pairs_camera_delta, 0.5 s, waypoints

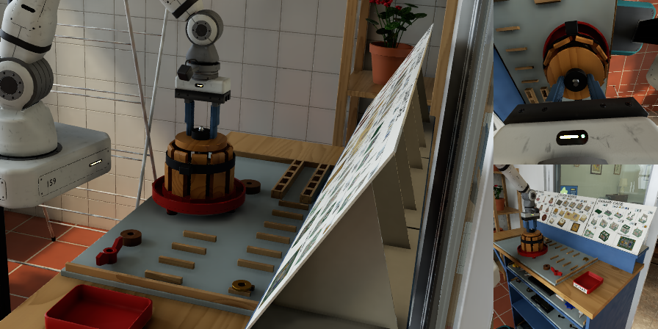R -99 -73 1450, -5 94 33, -96 -14 26, 43. Base. Camera 604, 6 -94 -33

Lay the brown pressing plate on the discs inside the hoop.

position x=-2 y=+43 z=+15 rotation rx=+0.0 ry=+0.0 rz=-0.1 grip=-10 | base forward=+0 left=+0 turn_left=+0.0
